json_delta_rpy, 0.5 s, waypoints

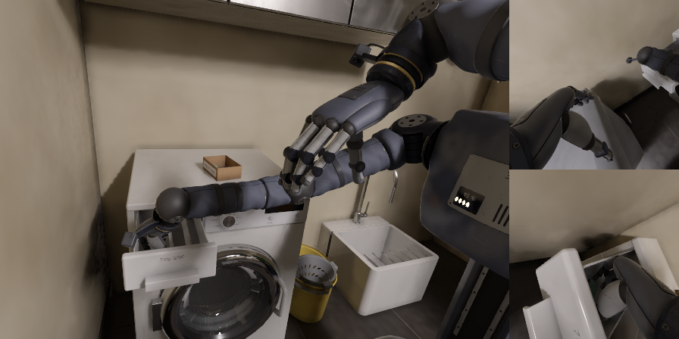R 704 -349 758, -18 -11 -98, 59 -81 -2, 28, tips 15 17 124, 15 77 125, 7 43 74, -10 40 66, -21 40 59. L 482 -17 1101, 0 0 -100, -100 0 0, 96, tips 15 12 123, 21 -106 124, 4 -106 125, -13 -107 122, -28 -104 102. Camera 704 274 1230, -35 -87 -34, -94 34 9

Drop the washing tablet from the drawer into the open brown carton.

{"right": {"position": {"x": 0.1, "y": -0.2, "z": 0.4}, "rotation": {"roll": 0.0, "pitch": -0.1, "yaw": 0.0}, "grip": 0.11, "thumb": {"thumb_x": 0.0, "thumb_y": 12.7, "thumb_z": 0.0}, "index": {"index_x": 0.0, "index_y": -12.5, "index_z": 0.1}, "middle": {"middle_x": 0.0, "middle_y": 0.0, "middle_z": 0.1}, "ring": {"ring_x": 0.0, "ring_y": -0.1, "ring_z": -0.8}, "little": {"little_x": -0.6, "little_y": 0.0, "little_z": -0.6}}, "left": {"position": {"x": -0.4, "y": -0.1, "z": 0.3}}}
